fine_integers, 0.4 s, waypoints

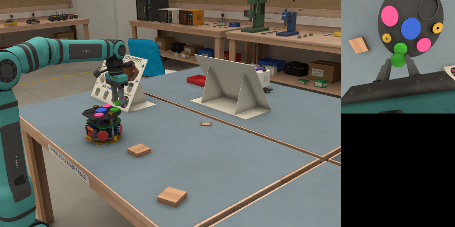R 575 231 173, 1 -1 -100, -11 99 -1, 39. Base. Camera -100 -1189 670, 52 78 -34, 82 -56 -4
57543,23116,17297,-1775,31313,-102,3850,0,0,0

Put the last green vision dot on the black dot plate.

47310,30737,18305,-1392,31339,23,41,5,-5,1
